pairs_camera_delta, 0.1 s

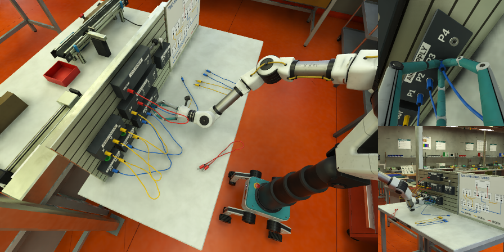R -185 -105 993, -92 -25 28, 11 53 84, 6, tips 0 -7 197, 8 5 197, -9 6 197. Base. Camera 899, 2 -49 -87

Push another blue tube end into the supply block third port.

position x=+0 y=+0 z=+1 rotation rx=+0.0 ry=+0.0 rz=+0.2 grip=+20 thumb thumb_x=+0 thumb_y=+21 thumb_z=-9 index index_x=-28 index_y=-18 index_z=-14 middle middle_x=+26 middle_y=-17 middle_z=-13 | base forward=+0 left=+0 turn_left=+0.0
